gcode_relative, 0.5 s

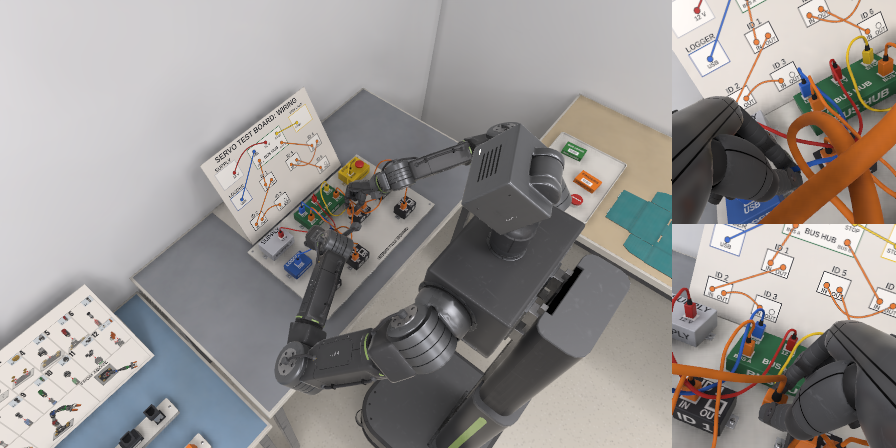R 502 -103 910, 2 44 -90, 100 -4 0, 2, tips 14 28 105, 13 48 106, 6 37 53, -9 36 47, -18 35 42. L 481 27 904, 0 -30 -95, -100 -1 0, 0, tips 12 -36 105, 14 -43 105, 6 -38 53, -8 -35 48, -18 -35 43. Base. Camera -25 522 2067, 38 -40 -84, -75 -67 -2

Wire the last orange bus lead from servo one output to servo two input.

T1 G91 G1 X0.0 Y0.0 Z0.0 A0.0 B0.0 C0.0 S0.0
T1 M100 (thumb) -1.7 0.0 0.1
T2 G91 G1 X-0.4 Y1.6 Z5.3 A-2.0 B-0.2 C0.0 S0.0
T2 M100 (ring) 0.2 -1.1 -0.8
